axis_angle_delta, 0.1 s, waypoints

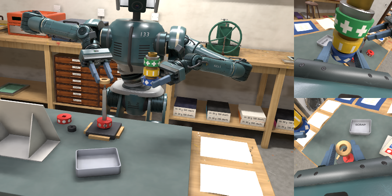R 522 -7 234, 60 54 -60, 67 -74 0, 41. L 511 156 237, 69 -68 -25, -71 -71 -1, 55. Base. Camera 1483 294 546, -93 -14 -35, -17 98 6

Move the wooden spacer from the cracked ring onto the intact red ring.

right position: -3.8 -9.4 -0.1; rotation: -0.66 0.68 0.33 0.3; gripper: 3.1
left position: 0.0 -0.1 0.1; rotation: 0.18 0.35 0.92 0.6; gripper: 4.6
base: 0.0 0.0 0.0
